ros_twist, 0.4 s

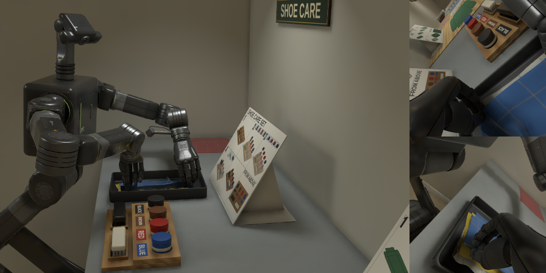R 262 -133 42, 0 3 -100, -24 97 3, 1, tips 15 40 125, 21 56 125, 4 55 125, -12 50 122, -28 52 109. L 450 -88 43, 14 2 -99, -24 97 -1, 1, tips 15 -40 124, 21 -55 125, 4 -57 126, -13 -51 122, -28 -53 109. Base. Camera 634 -1601 602, -7 96 -25, 100 8 0

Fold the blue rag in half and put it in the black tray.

right_twist: {linear: {x: 0.004, y: 0.002, z: -0.002}, angular: {x: 0.00, y: 0.00, z: 0.00}}
right_gripper: {position: 0.000}
right_thumb: {thumb_x: 0.000, thumb_y: 0.000, thumb_z: 0.000}
right_index: {index_x: 0.000, index_y: 0.000, index_z: 0.000}
right_middle: {middle_x: 0.000, middle_y: 0.000, middle_z: 0.000}
right_ring: {ring_x: 0.000, ring_y: 0.000, ring_z: 0.000}
right_little: {little_x: 0.000, little_y: 0.000, little_z: 0.000}
left_twist: {linear: {x: 0.000, y: 0.001, z: -0.002}, angular: {x: 0.00, y: 0.00, z: 0.00}}
left_gripper: {position: 0.000}
left_thumb: {thumb_x: 0.000, thumb_y: 0.000, thumb_z: 0.000}
left_index: {index_x: 0.000, index_y: 0.000, index_z: 0.000}
left_middle: {middle_x: 0.000, middle_y: 0.000, middle_z: 0.000}
left_ring: {ring_x: 0.000, ring_y: 0.000, ring_z: 0.000}
left_little: {little_x: 0.000, little_y: 0.000, little_z: 0.000}
cmd_vel: {linear: {x: 0.000, y: 0.000}, angular: {z: 0.000}}
